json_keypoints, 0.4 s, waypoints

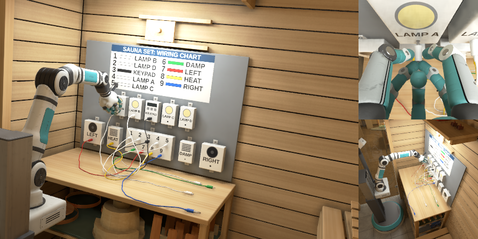R 766 88 272, 67 2 -74, -60 -58 -56, 18, tips 0 -24 147, 24 -8 147, 5 4 145, 13 -17 93, -5 -3 144. Base. Camera -893 -927 609, 92 35 -17, 37 -92 11
{"arm": {"points": [685.5, 85.0, 361.7, 777.2, 99.0, 283.1, 754.2, 76.9, 261.8], "thumb": [0.0, -24.0, 146.6], "index": [23.9, -8.1, 147.0], "middle": [5.2, 4.2, 144.8], "ring": [12.6, -16.7, 93.5], "little": [-5.0, -2.7, 144.5]}, "base": [0.0, 0.0, 0.000]}

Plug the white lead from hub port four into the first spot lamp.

{"arm": {"points": [688.8, 85.6, 363.7, 780.0, 98.9, 284.7, 758.1, 77.9, 264.3], "thumb": [0.0, -25.0, 147.5], "index": [24.1, -7.8, 147.3], "middle": [-2.1, -3.0, 138.3], "ring": [12.6, -16.6, 93.8], "little": [4.3, 1.8, 137.4]}}
